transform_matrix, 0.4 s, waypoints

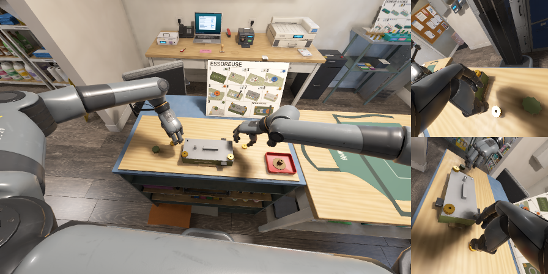R 526 -122 92, 0 -1 -100, 45 89 -1, 36, tips 17 20 123, 26 73 124, 6 73 124, -13 40 66. L 509 198 95, 0 0 -100, 66 75 0, 35, tips 17 -21 123, 26 -72 125, 6 -72 125, -13 -41 66. Base. Head 6 53. Camera 124 9 643, 60 6 -80, 10 -99 0
right matrix: -0.892 0.452 -0.001 0.526 0.452 0.892 -0.008 -0.122 -0.002 -0.008 -1.000 0.092; gripper: 0.036; thumb: 0.017 0.020 0.123; index: 0.026 0.073 0.124; middle: 0.006 0.073 0.124; ring: -0.013 0.040 0.066
left matrix: -0.755 0.656 0.000 0.509 0.656 0.755 0.003 0.198 0.002 0.002 -1.000 0.095; gripper: 0.035; thumb: 0.017 -0.021 0.123; index: 0.026 -0.072 0.125; middle: 0.006 -0.072 0.125; ring: -0.013 -0.041 0.066
base: 0.000 0.000 0.000
head: 0.105 0.927

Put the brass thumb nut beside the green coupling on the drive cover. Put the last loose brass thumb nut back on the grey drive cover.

right matrix: -1.000 0.027 -0.001 0.552 0.027 1.000 -0.010 -0.142 0.000 -0.010 -1.000 0.078
left matrix: -0.981 0.196 0.003 0.530 0.196 0.981 -0.001 0.218 -0.003 0.000 -1.000 0.079; gripper: 0.034; thumb: 0.018 -0.021 0.123
